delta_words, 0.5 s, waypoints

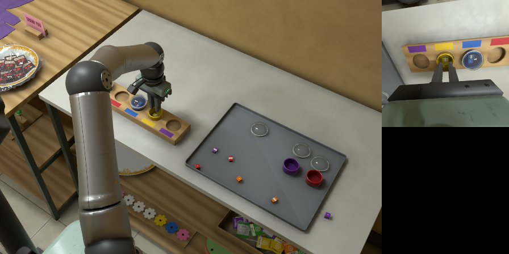R -110 1106 1004, 0 100 0, -81 0 58, 13. Base. Camera 1181, 1 77 64, 100 -1 0

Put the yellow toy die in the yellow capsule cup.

R right 1 down 28 away 1 close 5 B500500500
